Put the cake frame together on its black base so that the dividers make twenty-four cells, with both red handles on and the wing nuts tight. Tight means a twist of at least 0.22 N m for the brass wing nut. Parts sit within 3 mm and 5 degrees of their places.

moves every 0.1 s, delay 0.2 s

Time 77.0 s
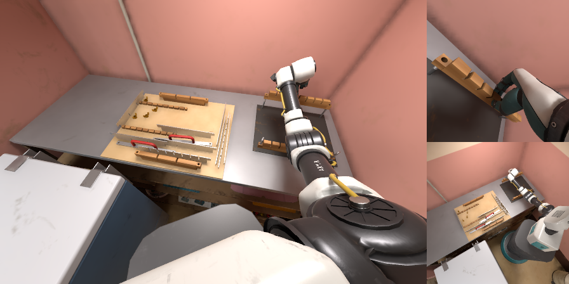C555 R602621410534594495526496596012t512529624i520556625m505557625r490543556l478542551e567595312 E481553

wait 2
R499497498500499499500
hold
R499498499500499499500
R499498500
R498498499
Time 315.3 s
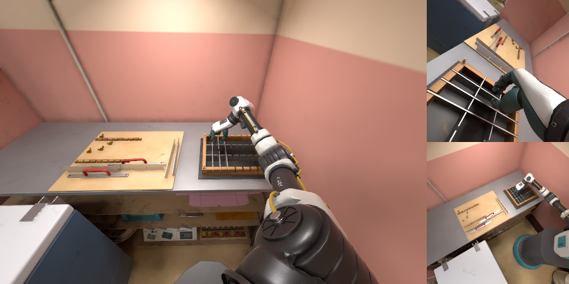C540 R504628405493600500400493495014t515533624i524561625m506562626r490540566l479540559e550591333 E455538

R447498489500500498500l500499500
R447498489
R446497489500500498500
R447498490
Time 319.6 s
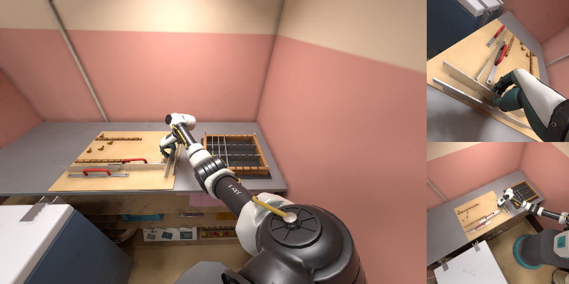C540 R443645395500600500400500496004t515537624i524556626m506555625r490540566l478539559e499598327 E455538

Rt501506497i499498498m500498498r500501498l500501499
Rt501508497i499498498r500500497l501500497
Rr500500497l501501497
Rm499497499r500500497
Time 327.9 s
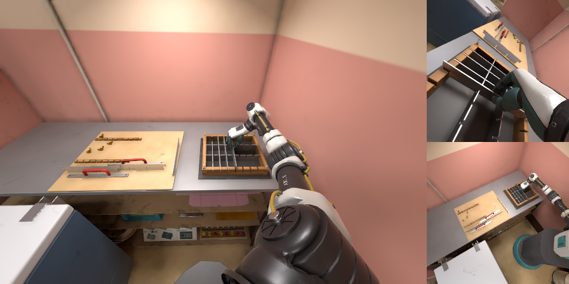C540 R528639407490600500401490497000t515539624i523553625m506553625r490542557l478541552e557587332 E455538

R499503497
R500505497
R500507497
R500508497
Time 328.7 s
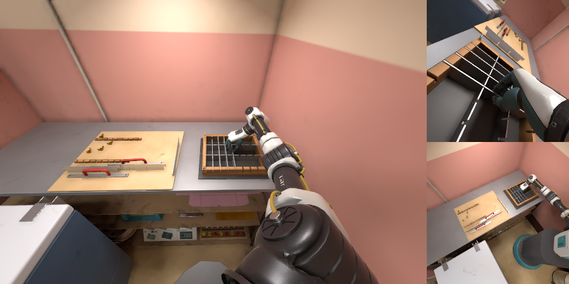C540 R528645407490600500401490497000t515539624i523553625m506553625r490542557l478541552e554589332 E455538

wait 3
Rt500503499i500498499m500498499
Rt500499500i500499500m500499500
Rt500498500i500502500m500502500
Rt500496500i500505500m500505500
Rt500496500i500506500m500506500
Rt500498500i500506500m500505500r500499502l500499501
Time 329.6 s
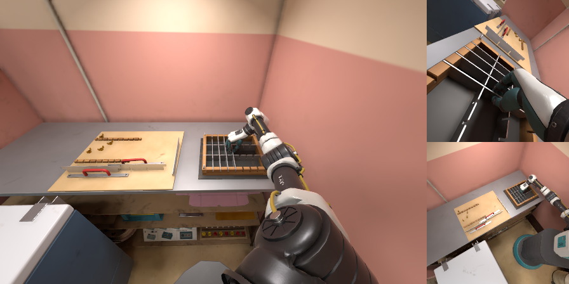C540 R528646407490600500401490497002t515537624i523554626m506554625r490542557l478541552e554589333 E455538

Rt500499500r500498503
Rr500497504l501498503
Rr500499503l501498503
Rt500499500
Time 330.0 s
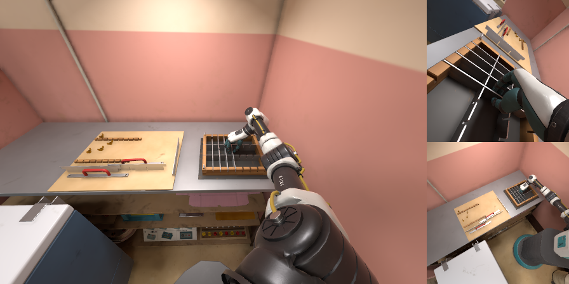C540 R528646407490600500401490497012t514534624i523561625m506560625r490541560l478540553e554589333 E455538

Rr500501501l500500502
Rr500501501
hold
R500494497r500500501
R500475498
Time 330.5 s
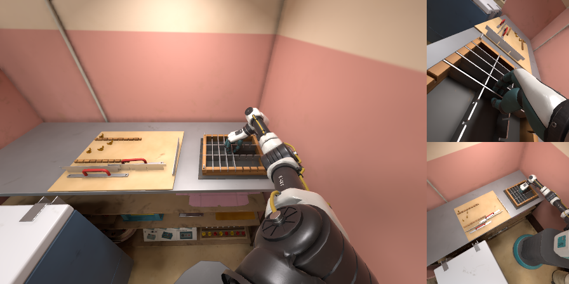C540 R528646407490600500401490497013t515533624i523561625m506560625r490541563l478539557e554589333 E455538

R497457497r500500501l501500501
R483454495r500500502l501500502
R466464493500499499500
R453480492
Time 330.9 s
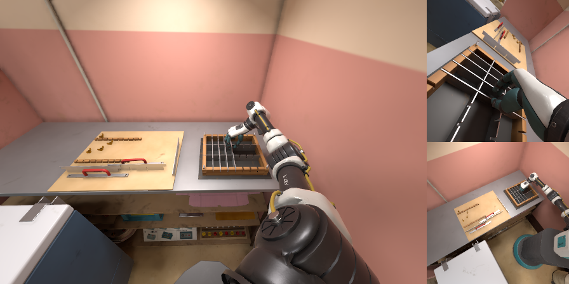C540 R527635407490600500401490497013t515533624i523561625m506560625r490540564l479539558e558587332 E455538

R446492493500499498500r500500501l500500501
R443498493500499498500
R443498493500499498500
R444498492500499498500
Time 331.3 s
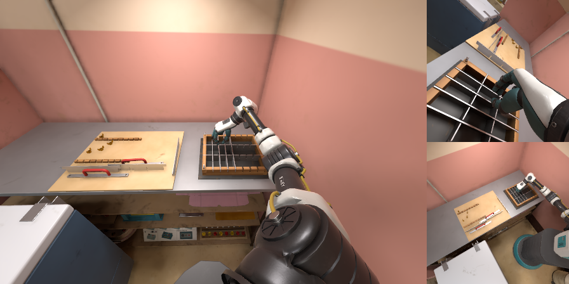C540 R507628405493600500400493495013t515533624i523561625m506560625r490540566l479539559e555589332 E455538

R444498491500499498500
R445498491500499498500
R444498492500499498500
R444498492501499498500
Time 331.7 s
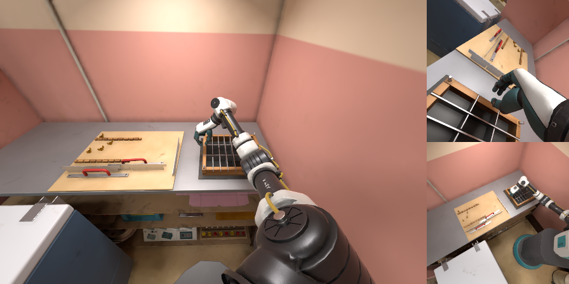C540 R485628402496600499400495494013t515533624i523561625m506560625r490540566l479539560e538596333 E455538

R444498492501499498500
R446500492
R451504493500499498500
R468515494
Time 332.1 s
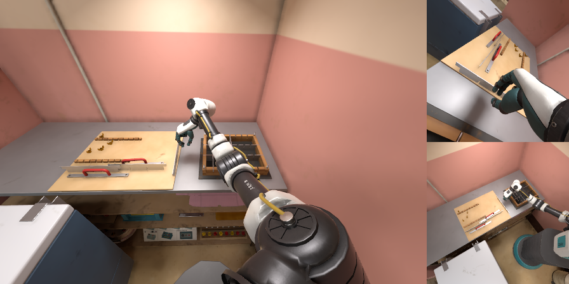C540 R462628400498600499400498493013t515533624i523561625m506560625r490540566l479539560e517597332 E455538

R484523496
R498519498
hold
hold
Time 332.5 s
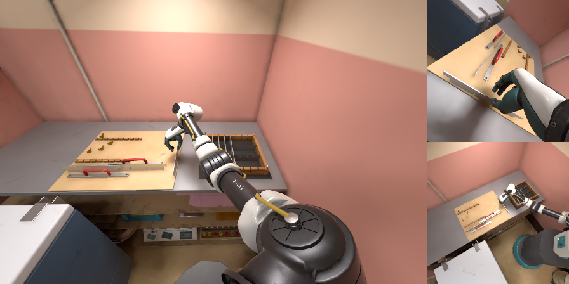C540 R451635398500600499400500492013t515533624i523561625m506560625r490540566l479539560e504595331 E455538

hold
hold
hold
hold
hold
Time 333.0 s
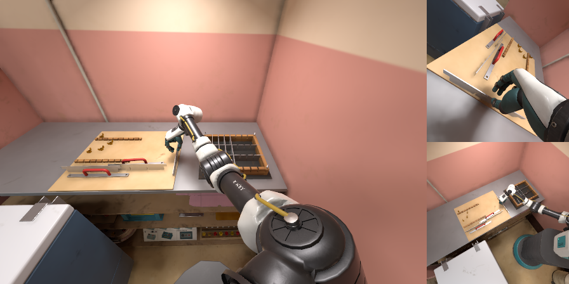C540 R451636398500600499400500492013t515533624i523561625m506560625r490540566l479539560e504595330 E455538

hold
hold
R501498499
hold
R500498499
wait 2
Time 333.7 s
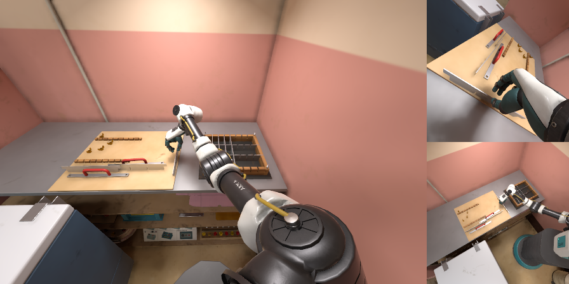C540 R451636399500600499400500492013t515533624i523561625m506560625r490540566l479539560e504595330 E455538

hold
R500504499501500500500
R499510499
R499513498
R500511498
R501511499
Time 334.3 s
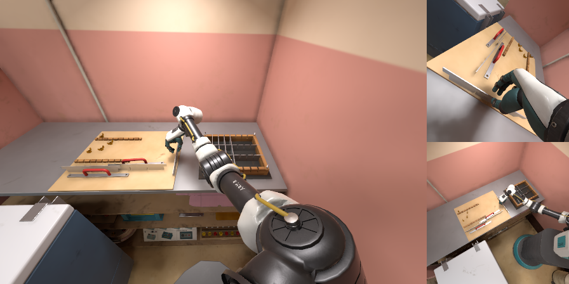C540 R451639399500600500400500492013t515533624i523561625m506560625r490540566l479539560e503595330 E455538

R501510499
R500505498
hold
hold
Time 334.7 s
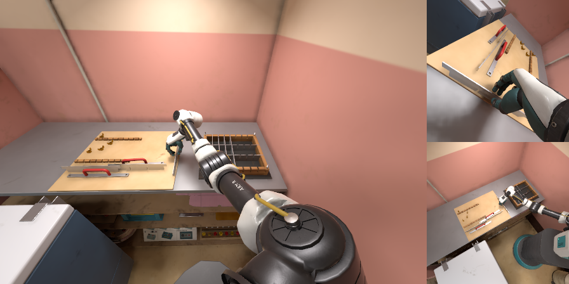C540 R451644399500600500400500492013t515533624i523561625m506560625r490540566l479539560e503595330 E455538

Rt500504500i500495500m500496500
hold
Ri500495500m500495500
Rt500503500i500495500m500495500
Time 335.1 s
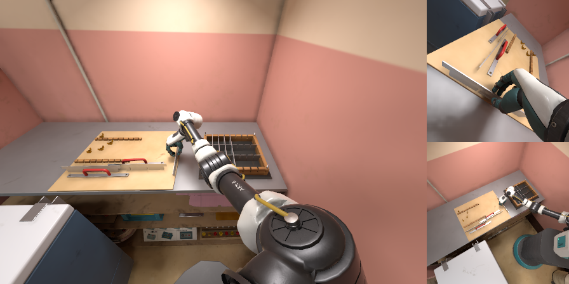C540 R451645399500600500400500492007t515536624i523558626m506557625r490540566l479539560e503595330 E455538

Rt500503500i500495500m500495500
Rt500503501i500495500m500496500
Rt501502499i500498499m500499499
Rt501507497i499497498m500498498r500500498l500500498
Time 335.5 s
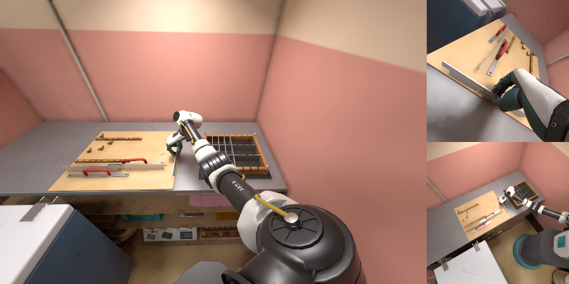C540 R451645399500600500400500492001t515537624i524553626m506553626r490540566l479539560e503595330 E455538

Ri499498498r500500497l501500497
Rt501508498i499496499m500496499r500500497
Rr500500497l501501497
Rr500500497
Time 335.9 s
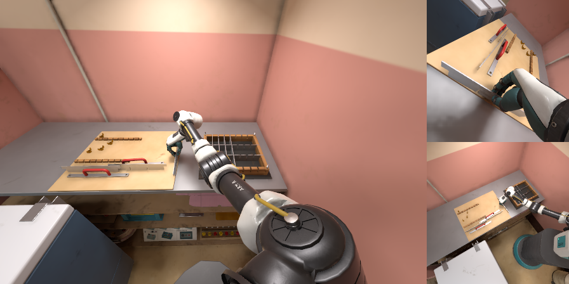C540 R451645399500600500400500492000t515539624i524553625m506553625r490540563l479539557e503595329 E455538

Rr500500497l500500498
Rr500500497l500500498
R500495498
R500489498
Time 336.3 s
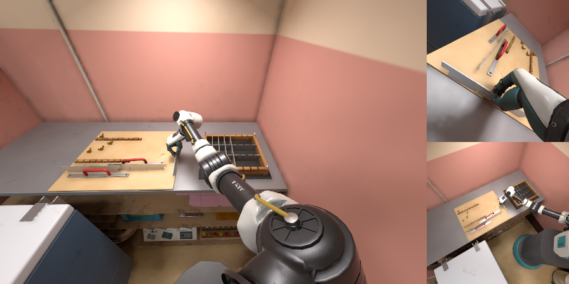C540 R451645399500600500400500492000t515538624i524552626m506553626r490540560l479540555e503595330 E455538

R501482498r500501499l500501499
R501477498
R500472498
R500465498r500501499
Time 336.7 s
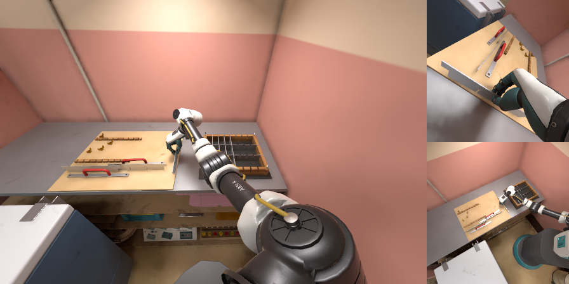C540 R451640399500600500400500492000t515538624i524553626m506553626r490541558l479540553e503595330 E455538

R500461498
R500460498
R500469498
R500483498
